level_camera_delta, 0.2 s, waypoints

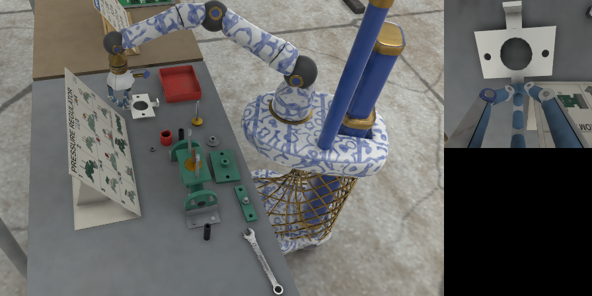R -287 1006 1063, 0 100 -1, -24 -1 -97, 0, tips 0 -7 147, 6 2 146, -10 6 147. Base. Camera 1063, 5 76 65, 100 -7 0

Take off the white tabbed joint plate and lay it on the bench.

R501520500500500500511t500517489i481490486m523486484 B500500500
